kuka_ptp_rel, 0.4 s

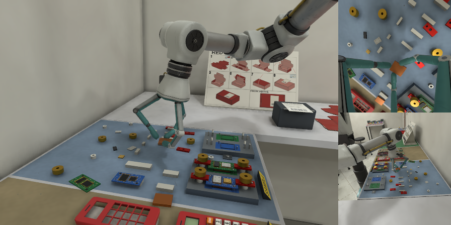R joints 24 52 -39 112 -132 85 34, 452 -222 22, 21 3 -98, -97 -12 -21, 27, tips 0 -16 164, 20 8 167, -20 9 167. Torso joints 492. Base. Camera 308 315 298, 21 -93 -30, -97 -22 2

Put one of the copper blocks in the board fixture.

PTP_REL {A1 -13.36, A2 16.74, A3 4.93, A4 9.66, A5 3.39, A6 -12.83, A7 7.02}
GRIP(12.0)
